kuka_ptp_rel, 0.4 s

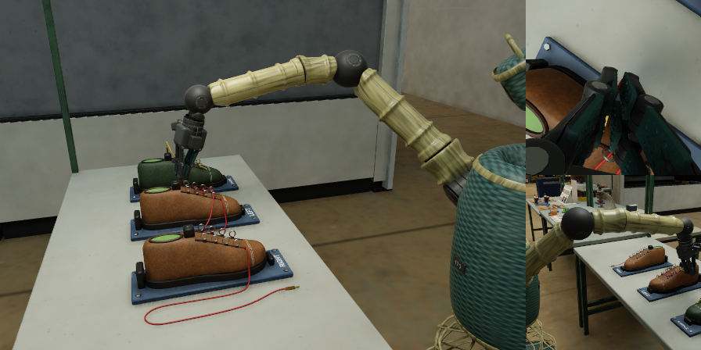R joints 139 27 27 72 -41 -62 77, 939 -336 959, 29 3 -96, -84 -47 -27, 6. Torso joints 367. Camera 767 969 1426, -6 -94 -35, -100 7 -1

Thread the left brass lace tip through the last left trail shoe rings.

PTP_REL {A1 3.22, A2 -0.72, A3 -3.75, A4 5.02, A5 -0.08, A6 6.60, A7 15.89}
GRIP(0.1)
